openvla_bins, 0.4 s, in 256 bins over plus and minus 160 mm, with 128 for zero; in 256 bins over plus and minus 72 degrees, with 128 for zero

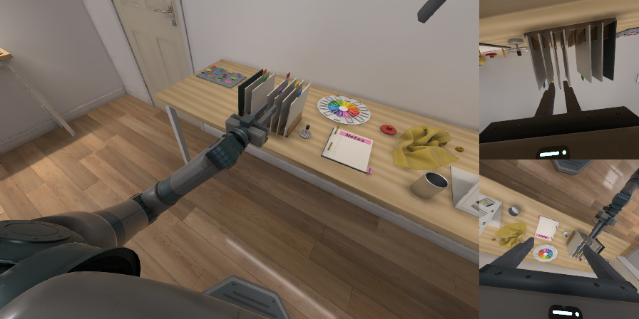R 349 -202 273, -8 38 92, -94 -34 5, 128. L 102 -178 637, 57 -63 54, -82 -43 37, 22. Base. Head 19 49. Camera 510, 0 -65 -76

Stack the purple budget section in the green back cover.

128 128 128 128 128 128 255 147 109 145 127 128 128 44 128 128 128 128 128
